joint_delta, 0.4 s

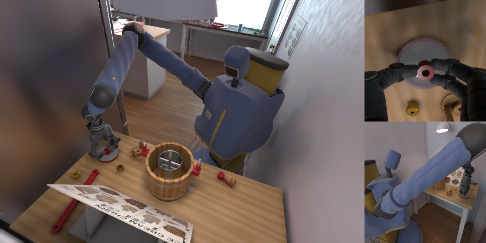R joints 131 17 -128 94 -67 39 -44, 793 -76 21, -5 -3 -100, -91 -42 5, 18, tips 0 -23 158, 15 18 160, -15 18 160. Torso joints 320. Base. Camera 810 577 738, -44 -62 -65, -85 52 8

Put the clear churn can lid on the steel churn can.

R525526524520500479536485t500506497i500496498m500495498 B500500500
